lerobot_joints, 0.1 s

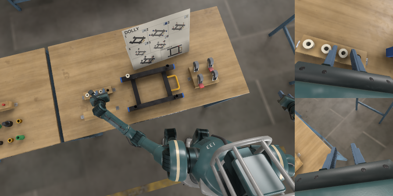R joints 83 100 -71 138 -118 75 62, 393 -421 1060, 64 -25 -73, -36 -93 0, 38. L joints 15 31 50 87 31 -82 152, 429 662 898, 66 22 -72, 33 -94 1, 36. Torso joints 386. Base. Camera 196 344 1990, 17 0 -98, 2 -100 0
{"right_j1.pos": 83.1, "right_j2.pos": 100.4, "right_j3.pos": -71.4, "right_j4.pos": 137.8, "right_j5.pos": -118.1, "right_j6.pos": 75.1, "right_j7.pos": 62.1, "right_grip.pos": 35, "left_j1.pos": 14.6, "left_j2.pos": 30.9, "left_j3.pos": 50.0, "left_j4.pos": 86.9, "left_j5.pos": 31.3, "left_j6.pos": -81.5, "left_j7.pos": 151.9, "left_grip.pos": 33, "t1.pos": 386.4, "forward.pos": 0.0, "left.pos": 0.0, "turn_left.pos": 0.0}

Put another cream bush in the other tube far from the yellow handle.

{"right_j1.pos": 83.1, "right_j2.pos": 100.4, "right_j3.pos": -71.4, "right_j4.pos": 137.8, "right_j5.pos": -118.1, "right_j6.pos": 75.1, "right_j7.pos": 62.1, "right_grip.pos": 35, "left_j1.pos": 14.6, "left_j2.pos": 30.9, "left_j3.pos": 49.9, "left_j4.pos": 86.9, "left_j5.pos": 31.3, "left_j6.pos": -81.5, "left_j7.pos": 151.9, "left_grip.pos": 0, "t1.pos": 386.4, "forward.pos": 0.0, "left.pos": 0.1, "turn_left.pos": 0.0}
